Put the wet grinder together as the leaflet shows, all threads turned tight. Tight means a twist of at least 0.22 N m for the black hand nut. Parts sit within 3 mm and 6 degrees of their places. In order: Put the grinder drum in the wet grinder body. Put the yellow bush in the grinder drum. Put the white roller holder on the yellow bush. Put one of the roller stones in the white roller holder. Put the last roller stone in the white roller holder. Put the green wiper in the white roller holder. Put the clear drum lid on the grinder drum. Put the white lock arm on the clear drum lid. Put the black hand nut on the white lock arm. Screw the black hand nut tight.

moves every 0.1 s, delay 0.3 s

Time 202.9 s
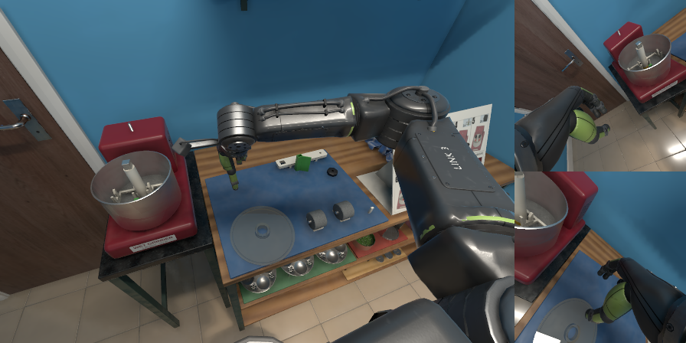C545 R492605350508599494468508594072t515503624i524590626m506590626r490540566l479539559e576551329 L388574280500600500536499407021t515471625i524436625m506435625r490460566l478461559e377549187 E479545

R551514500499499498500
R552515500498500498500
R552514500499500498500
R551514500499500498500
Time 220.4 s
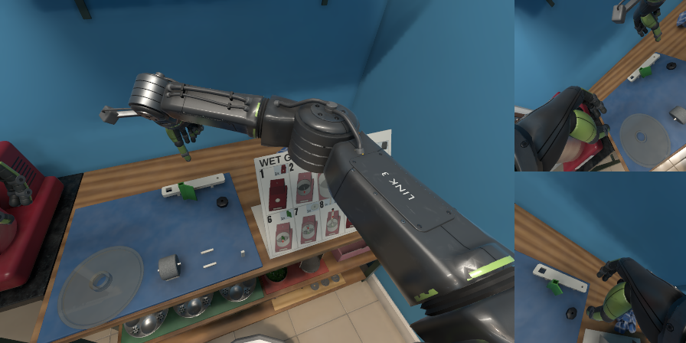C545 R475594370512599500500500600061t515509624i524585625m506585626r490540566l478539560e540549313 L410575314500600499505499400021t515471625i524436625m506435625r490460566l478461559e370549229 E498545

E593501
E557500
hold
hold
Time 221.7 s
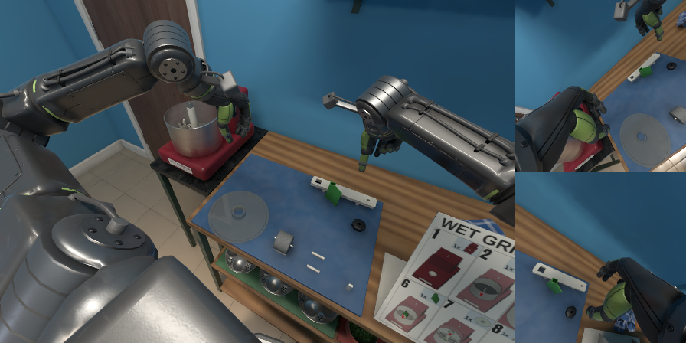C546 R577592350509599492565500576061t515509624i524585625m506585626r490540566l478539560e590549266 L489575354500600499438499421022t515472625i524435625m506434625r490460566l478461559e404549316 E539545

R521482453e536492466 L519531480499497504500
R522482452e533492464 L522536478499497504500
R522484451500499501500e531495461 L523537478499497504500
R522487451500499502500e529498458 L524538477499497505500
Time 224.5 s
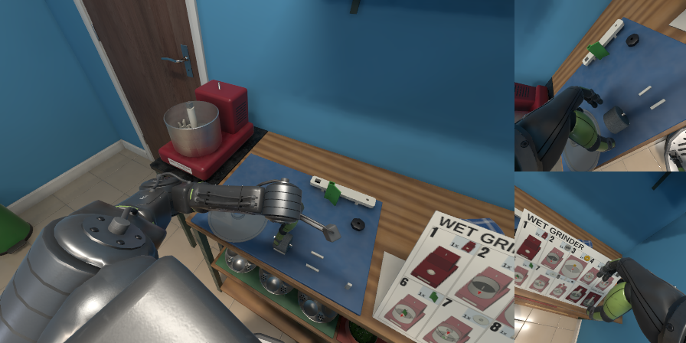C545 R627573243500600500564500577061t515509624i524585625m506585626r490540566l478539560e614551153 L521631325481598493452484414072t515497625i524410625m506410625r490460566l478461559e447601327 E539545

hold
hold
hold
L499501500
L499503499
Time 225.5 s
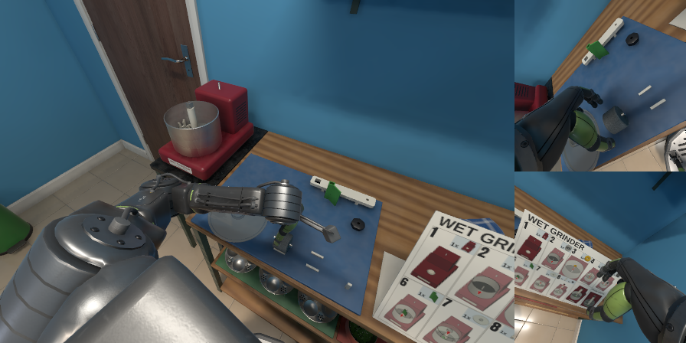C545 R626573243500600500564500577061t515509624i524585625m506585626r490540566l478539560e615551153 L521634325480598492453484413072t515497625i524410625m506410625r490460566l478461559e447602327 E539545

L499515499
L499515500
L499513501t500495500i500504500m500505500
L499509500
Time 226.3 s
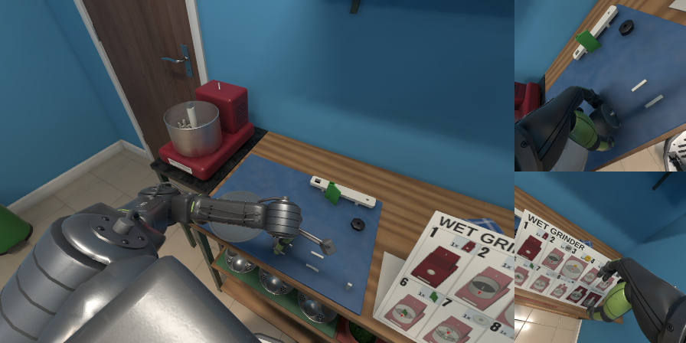C545 R626573244500600500564500577061t515509624i524585625m506585626r490540566l478539560e615551153 L521645325480598493453484413064t515493625i524413625m506414625r490460566l478461559e445605323 E539545

Lt500496500i500505500m500505500
Lt500496500i500505500m500505500
Lt500496500i500500499m500499500
Lt500495500i500503500m500502500
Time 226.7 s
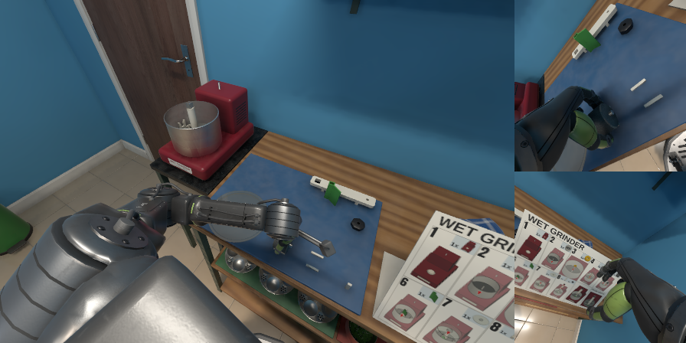C545 R626573244500600500564500577061t515509624i524585625m506585626r490540566l478539560e615551153 L521645325480598493453484413055t515489625i524419625m506419625r490460566l478461559e445605323 E539545

Lt501481497i499509499m500509498r500500498l501500498
L499498500t502469493i499517498m500517496r500500497
L499494501t503465491i498519497m499518495l501500497
L497487502501500500500t503464490i498521496m499520494r500500497
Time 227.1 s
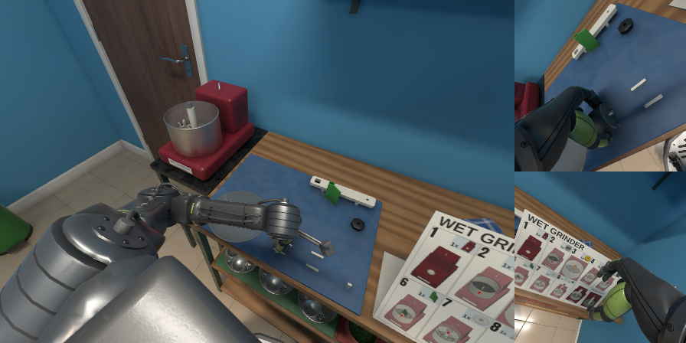C545 R626573243500600500564500577061t515509624i524585625m506585626r490540566l478539560e615551153 L521645325480598493453484413051t515486625i524420625m506420625r490460566l478461559e445605323 E539545

L492478509r500500497l500500498
L486472517l500500498e487481511
L479471526501500499500r500500497l500499498e476473512
L473473532
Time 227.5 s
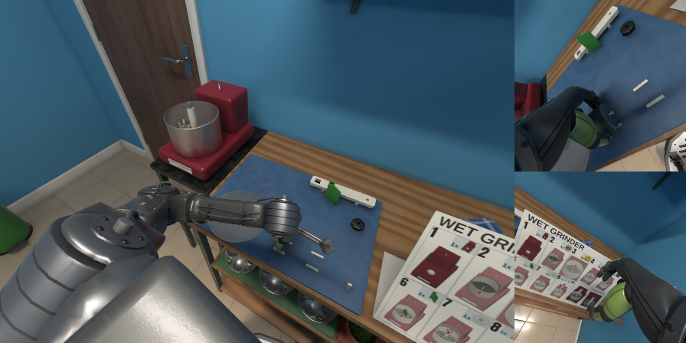C545 R626573243500600500564500577061t515509624i524585625m506585626r490540566l478539560e615551153 L520641326480598493453484413049t515485625i523421625m506421625r490460562l479460556e444603325 E539545

L470474535501500499500r500499497l500499498
L470474536
L470474536502500499500
L470474536502500499500t502464490r500499498l500499498
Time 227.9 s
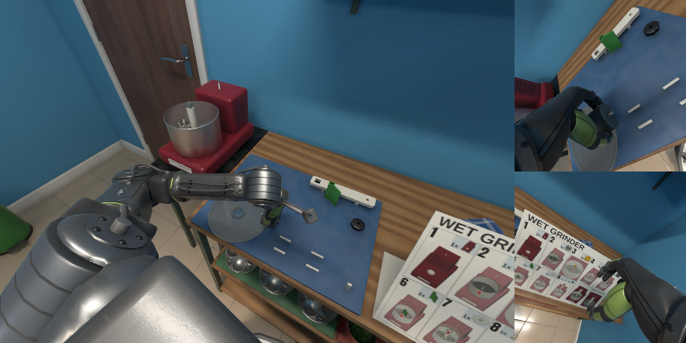C545 R626574243500600500564500577061t515509624i524585625m506585626r490540566l478539560e615551153 L509629339481598495453486413049t515485625i523421625m506421625r490460559l479459553e431590328 E539545

L470475535502500499500
L470475535
L470475536501500499500r500498499
L471474536502501499500
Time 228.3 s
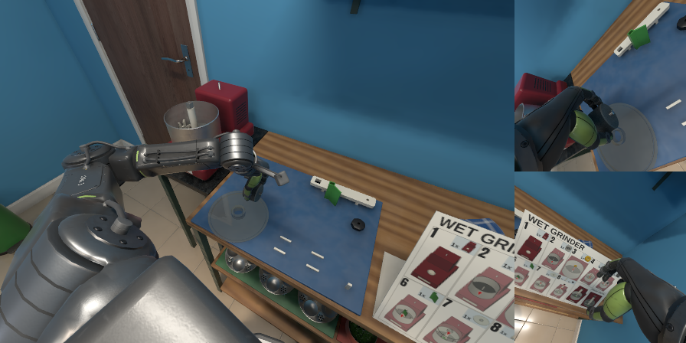C545 R627573243500600500564500577061t515509624i524585625m506585626r490540566l478539560e615551153 L496618355482598497452489413049t515485625i523421625m506421625r490459557l478458551e417574326 E539545

L471474536
L471474535502500499500
L471474535
L470474536502500499500
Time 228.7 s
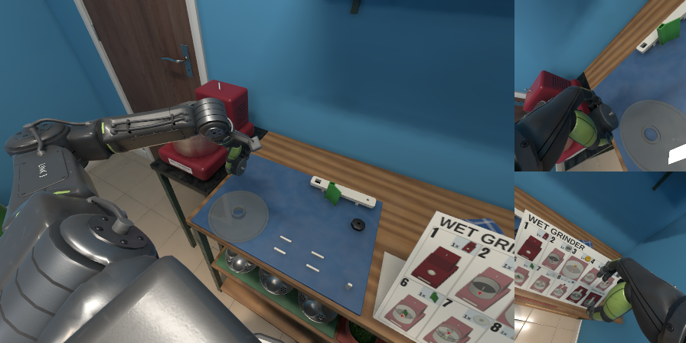C545 R627573243500600500564500577061t515509624i524585625m506585626r490540566l478539560e615551153 L483608371483599499451490413049t515485625i523421625m506421625r490457556l478458551e408560322 E539545

L471474536
L471474535502500499500
L471475535
L470475536502500500500
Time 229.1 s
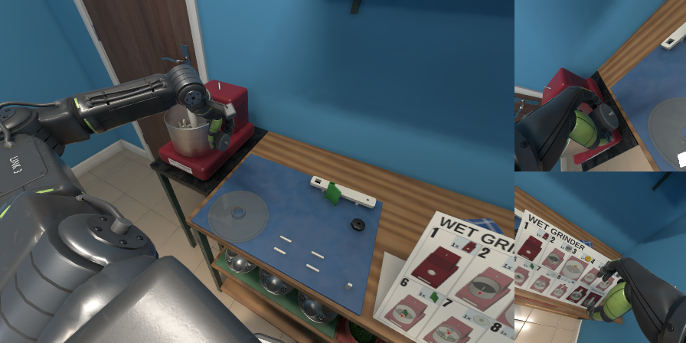C545 R627573243500600500564500577061t515509624i524585625m506585626r490540566l478539560e615551153 L470597387485599501451493413049t515485625i523421625m506421625r490457556l478458551e405553319 E539545

L471476536502500500500
L471476536502500499500
L470478537502501499500e522514518
L469481537502501500500e527508521
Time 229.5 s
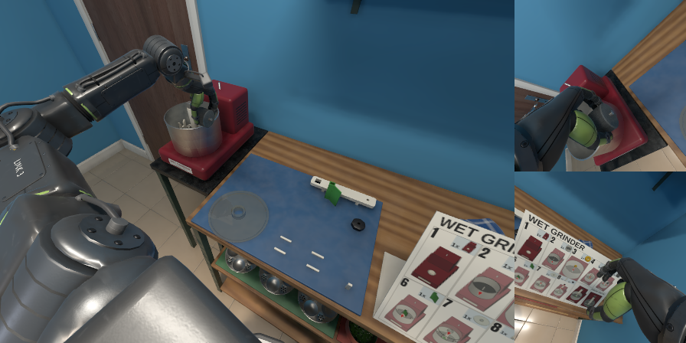C545 R627573243500600500564500577061t515509624i524585625m506585626r490540566l478539560e615551153 L456587403486599503451495413049t515485625i523422625m506421625r490457556l478458551e408557322 E539545

L469486538503500500500e531503523
L470492538e535495524
L473501533502500501500e531488520
L479509527502500501500
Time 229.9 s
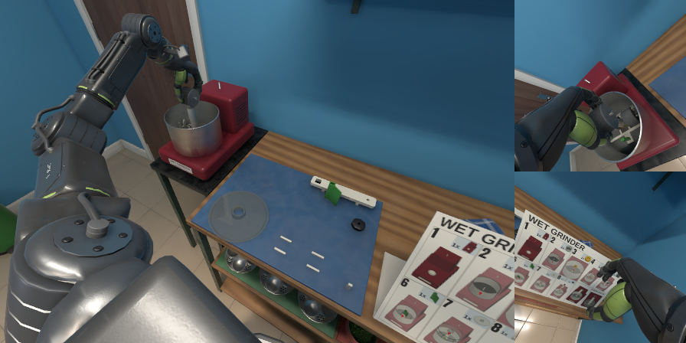C545 R627573243501600500564500577061t515509624i524585625m506585626r490540566l478539560e615551153 L442580420488599505450498413049t515485625i523422625m506422625r490457556l478458551e420562331 E539545

L486519516
L494527506
L497533501
L498533499501500500500
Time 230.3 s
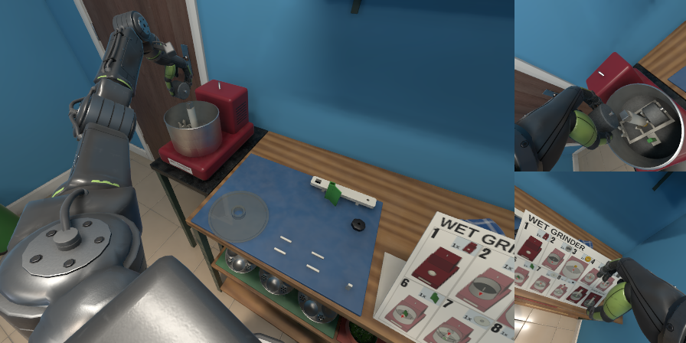C546 R627573243500600500564500577061t515509624i524585625m506585626r490540566l478539560e615551152 L433585431489599506450499413049t515485625i523422625m506421625r490457556l478458551e431558338 E539545

L500532499
L501529499
L501522498
L500513498
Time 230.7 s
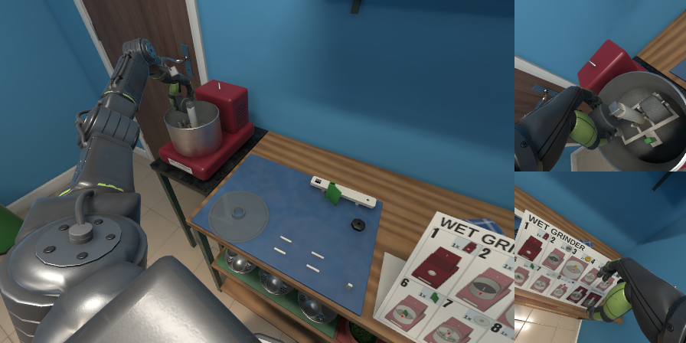C546 R627573243501600500564500577061t515509624i524585625m506585626r490540566l478539560e615551152 L432600432488599506450500413049t515485625i523422625m506422625r490457556l478458551e429565336 E539545

L500504498
hold
hold
hold
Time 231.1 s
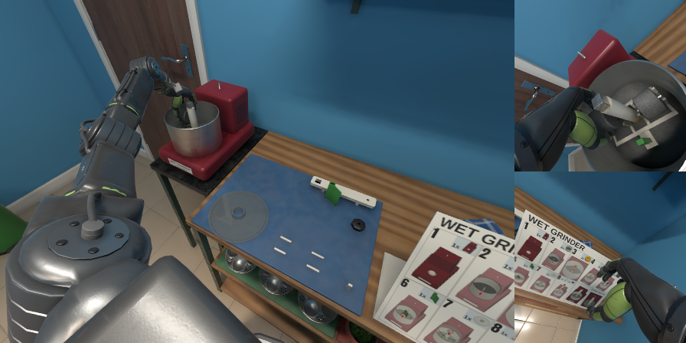C546 R627573243500600500564500577061t515509624i524585625m506585626r490540566l478539560e615551152 L432608432488599507450500413049t515485625i523422625m506422625r490457556l478458551e429568335 E539545

hold
L501496498
L501496497
L501496497
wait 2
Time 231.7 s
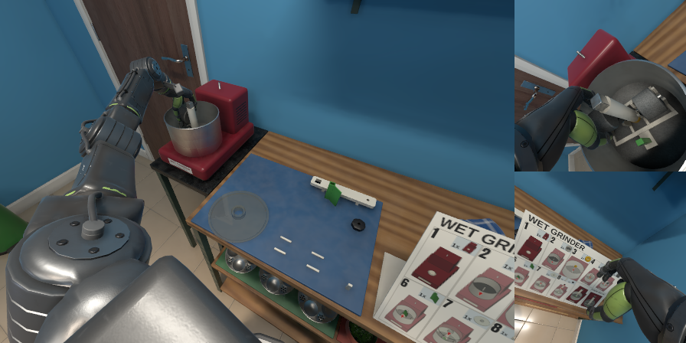C546 R627573243500600500564500577061t515509624i524585625m506585626r490540566l478539560e615551152 L433608432488599507450500413049t515485625i523422625m506421625r490457556l478458551e428568335 E539545

L500498498
hold
L499499498
L498500498
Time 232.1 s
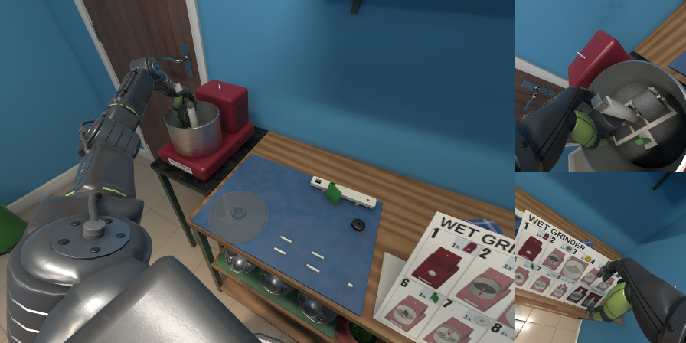C546 R627573243501600500564500577061t515509624i524585625m506585626r490540566l478539560e615551152 L433608432488599507450500413049t515485625i523422625m506421625r490457556l478458551e428568335 E539545

L497501498500501499500
L498501498
L499503498
L499506497
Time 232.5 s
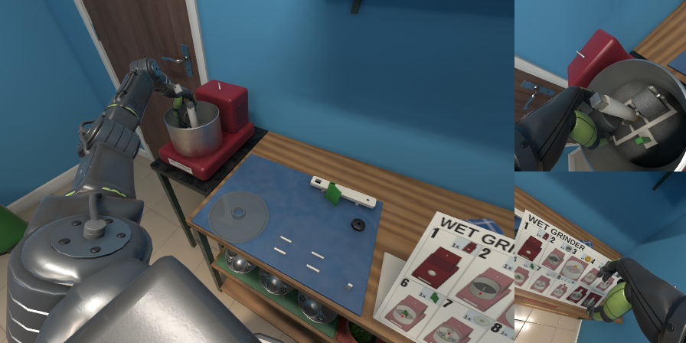C546 R627573243500600500564500577061t515509624i524585625m506585626r490540566l478539560e615551153 L432609432488599507450500414049t515485625i523422625m506421625r490457556l478458551e428569335 E539545

L500511498t501464489i499520496
L500515498
L500517498500499500500
L500514498
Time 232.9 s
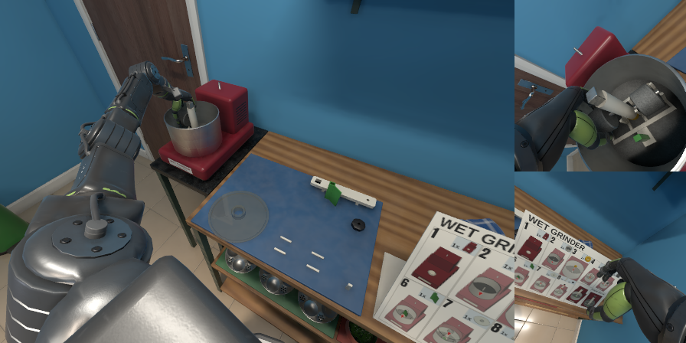C546 R627573243500600500564500577061t515509624i524585625m506585626r490540566l478539560e615551153 L431612431489599507449500414049t515485625i523422625m506421625r490457556l478458551e428570335 E539545

L500508498500499500500
L500503498t504464490i498519496
hold
hold
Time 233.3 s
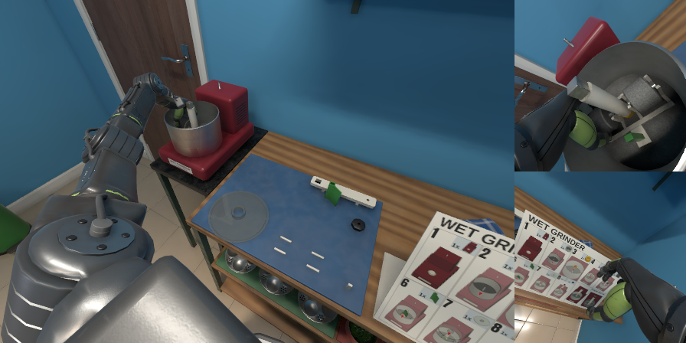C546 R627573243500600500564500577061t515509624i524585625m506585626r490540566l478539560e615551152 L431620431489599506450500413049t513485624i524422625m506421625r490457556l478458551e429573334 E539545

L500498498t503472494i499514497m500515496
Lt501490499i500505499m500505499
Lt500501500i500499500m500499500
L500498499t499503500i500497500m500497500
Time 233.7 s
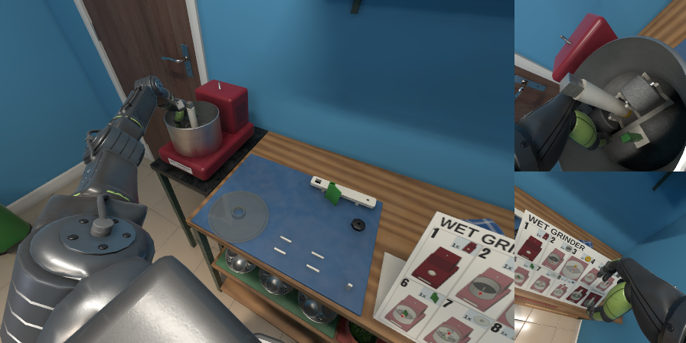C546 R627573243500600500564500577061t515509624i524585625m506585626r490540566l478539560e615551153 L431621431489599506450500413049t513485624i524422625m506421625r490457556l478458551e429573334 E539545

Lt499505499i500495500m500495500
Lt500507500i500492500m500492500r500502504l500502504
Lt501505500i500496500m500495500l500501503
Lt502501500m500499500r500502507l501502506
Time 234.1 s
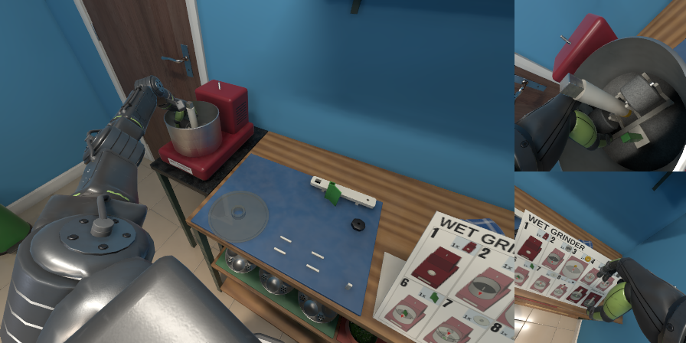C545 R627573243500600500564500577061t515509624i524585625m506585626r490540566l478539560e615551153 L431620431489599506450500413055t513489624i524419625m507418625r490457556l478458551e429573334 E539545

L500497499
L500492499t501498500l500500503
L500484499r500500502l500500502
L500472499r500500502l500500502
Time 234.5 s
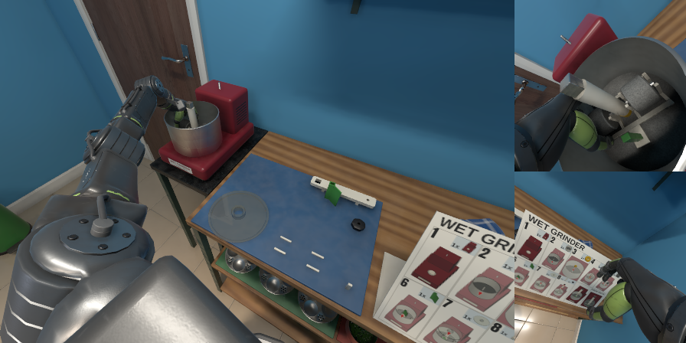C545 R627573243500600500564500577061t515509624i524585625m506585626r490540566l478539560e615551153 L431620431489599506450500413063t515493624i524415625m507414625r490459562l479461556e429573334 E539545

L500462498
L500458498r500500502
L500459499
L500468499
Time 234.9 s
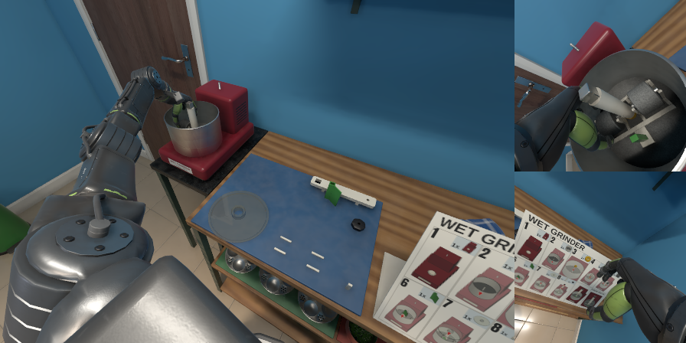C545 R627573243500600500564500577061t515509624i524585625m506585626r490540566l478539560e615551153 L431610431489599506451500413062t515492624i524415625m507415625r490459565l478461559e427569335 E539545

L500479499
L500490499
L500496499
hold
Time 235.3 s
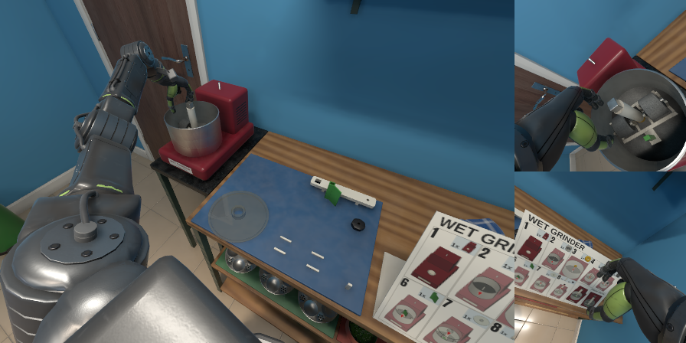C545 R627573243500600500564500577061t515509624i524585625m506585626r490540566l478539560e615551153 L431596431489599506451500413062t515492624i524415625m507415625r490459566l479461559e428564336 E539545

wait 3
Li499499500m500501500
Lt500505501i498494501m499513496
Lt500512501i495487501m498533479
Lt500517500i493483499m499538461
Lt500516498i493487497m501527456
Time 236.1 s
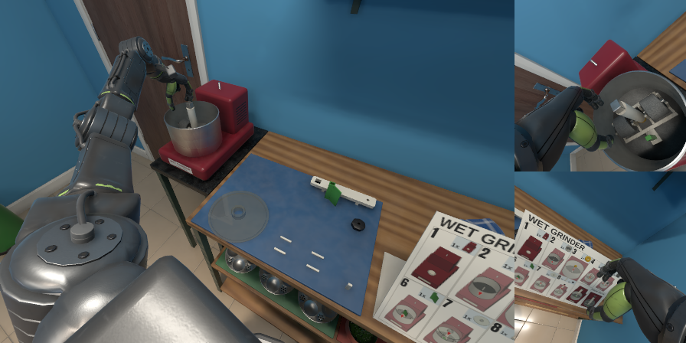C545 R627573243500600500564500577061t515509624i524585625m506585626r490540566l478539560e615551153 L431595431489599506451500413062t515493624i523413626m506418625r490459566l479461559e429563336 E539545

hold
Li498497499
Lm500500495
Lm500500498
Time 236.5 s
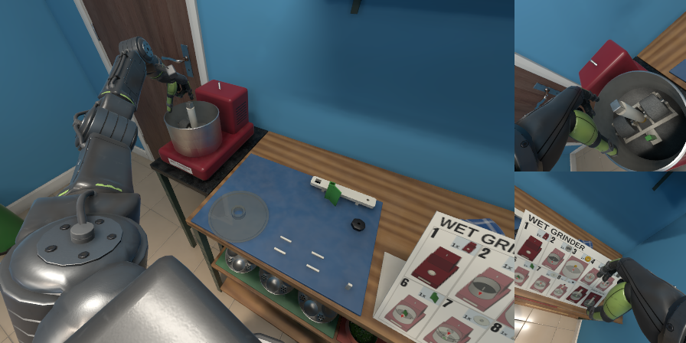C545 R627573243500600500564500577061t515509624i524585625m506585626r490540566l478539560e615551153 L431595431489599506451500413070t515511623i515396624m506456579r490459566l479461559e429563336 E539545

hold
L503497497500501500500t500488502i500511502
L508493495500502500500
L517488490501505501500t500487501i500513501
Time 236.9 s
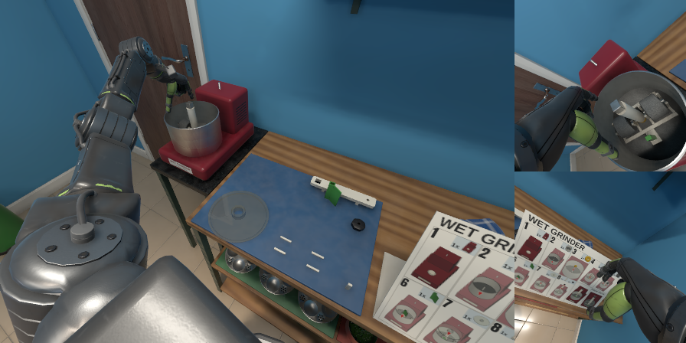C545 R627573243500600500564500577061t515509624i524585625m506585626r490540566l478539560e615551153 L431596431489599506451500413072t515513623i515394624m506456574r490459566l479461559e429563336 E539545

L528484485501509501500t500490500i500511500
L537487480501513501500t500491500i500511500e488503493
L543493478501514501500t500490500i500511500
L545501477501515502500t500490500i500511500
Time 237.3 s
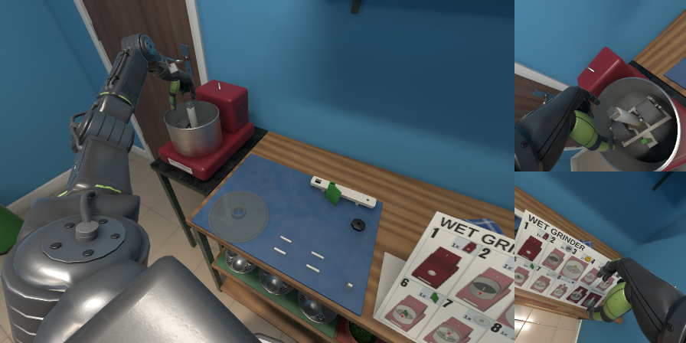C545 R627573243500600500564500577061t515509624i524585625m506585626r490540566l478539560e615551153 L439591428489599508444500417050t515498625i515410626m506456574r490459566l479461559e426565334 E539545

L546506477501515501500t500491500i500511500
L545508477501515501500t500491500i500505500
L545509477502515501500t500491500i500505500
L545510477502515501500t501494499i501510498m500500499r500500499
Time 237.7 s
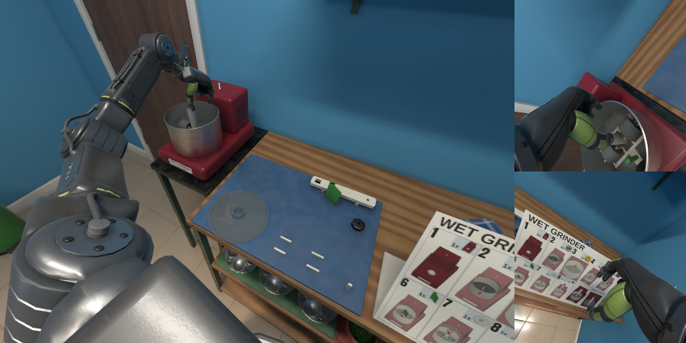C545 R627573243500600500564500577061t515509624i524585625m506585626r490540566l478539560e615551153 L458591419488599512427500432032t515486625i515423626m506456574r490459566l479461559e422568332 E539545

L545511477501515500500t500498500i500503500m501500500r499500500
L545512477501515500500t501491498i501510498m500500499r500500499
L544513477502515501500t500499500i499497501m500500501r500500501
L543514478502515501500
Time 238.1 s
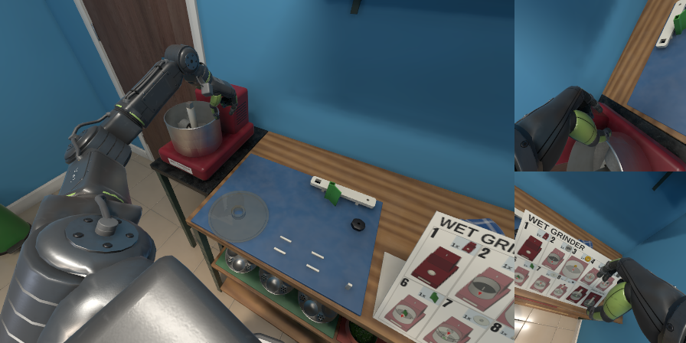C545 R627573243500600500564500577061t515509624i524585625m506585626r490540566l478539560e615551153 L478596410490598518413500450019t515478624i516432625m506456574r490459566l479461559e424572332 E539545

L543514478502515500500
L544513478502515500500t500502500
L544513478502514500500
L543514478502514500500t500501500
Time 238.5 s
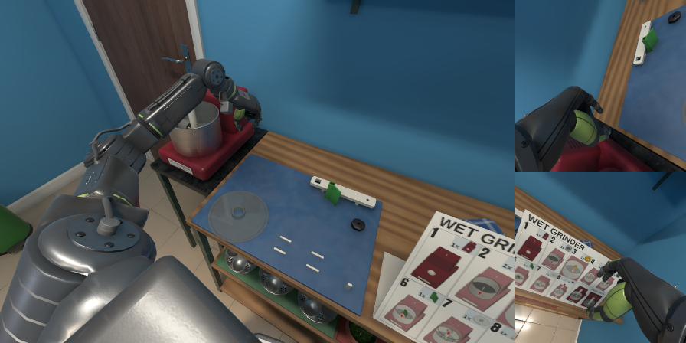C545 R627574243500600500564500577061t515509624i524585625m506585626r490540566l478539560e615551153 L498603401493597522404499472019t515476624i515429626m506456575r490460566l479461559e430578333 E539545

L543513478503515500500
L543513478503515499500
L543514478502515499500
L543514478502514500500
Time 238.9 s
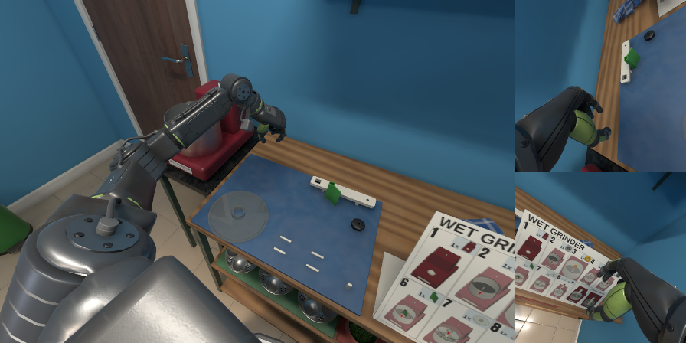C545 R626574243500600500564500577061t515509624i524585625m506585626r490540566l478539560e615551153 L518609392497596527400499494020t515478624i515429626m506456575r490459566l479461559e440584335 E539545

L543513478502514500500
L542513478502515499500
L542514479502515499500
L542513479502514499500
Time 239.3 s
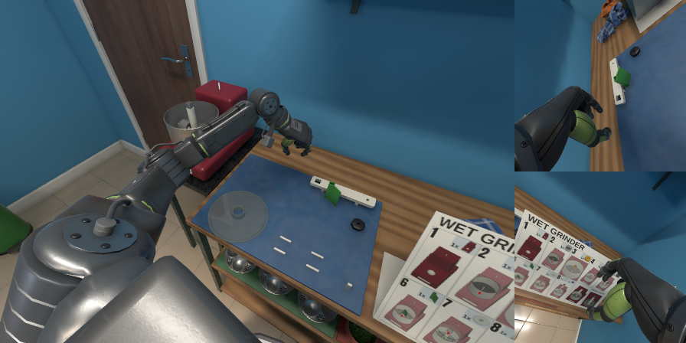C545 R626574243500600500564500577061t515509624i524585625m506585626r490540566l478539560e615551153 L538616383504595530401499516020t515478624i515429626m506456575r490459566l479461559e453589336 E539545

L540513480502514499500
L532511483502512499500
L522506488502508499500
L512503493501504499500
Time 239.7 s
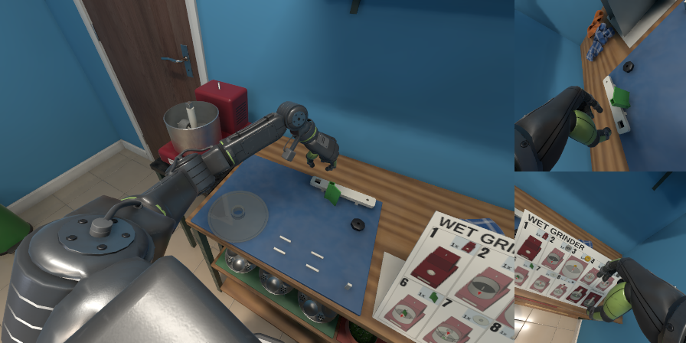C545 R626574243500600500564500577061t515509624i524585625m506585626r490540566l478539560e614551153 L557623374511595531407499538020t515478624i515429626m506456575r490459566l479461559e467592335 E539545

hold
hold
hold
L499499500
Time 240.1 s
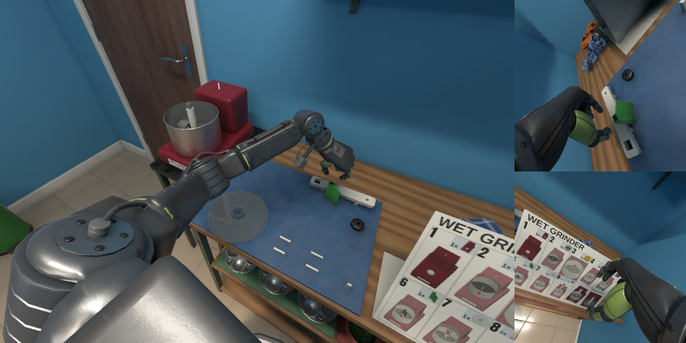C545 R626574243500600500564500577061t515509624i524585625m506585626r490540566l478539560e614551153 L564625371515594531411499545020t515478624i515429626m506456575r490459566l479461559e473592334 E539545

hold
L499501500
L498504499
L498509499500499500500
L499512499
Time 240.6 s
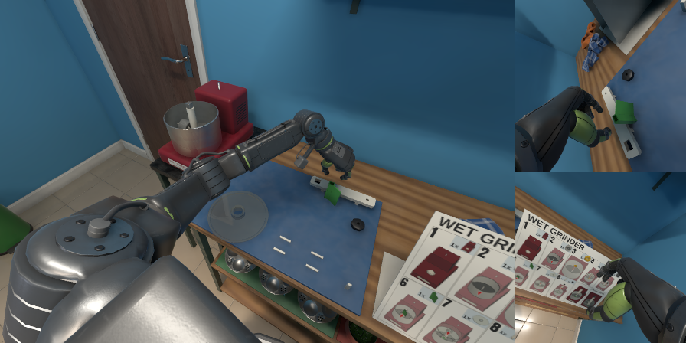C545 R626574243500600500564500577061t515509624i524585625m506585626r490540566l478539560e614551153 L564625371515594531411499545020t515478624i515429626m506456575r490459566l478461559e473593334 E539545

L499513499500499499500
L499513499500499499500
L498513500
L499512499t500495500i500506500e499501499
